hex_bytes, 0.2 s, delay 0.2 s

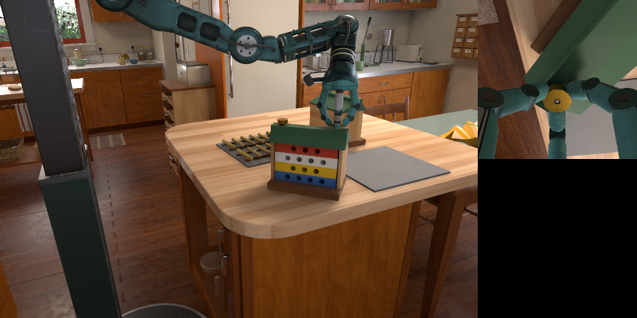R 258 257 898, -1 100 0, 27 0 96, 23, tips 0 -19 151, 17 10 151, -17 10 151. Base. Camera 1377, -1 37 93, 100 3 0

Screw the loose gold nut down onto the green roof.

800800800800800800F2A8007E680D8338208277D4819826800800800
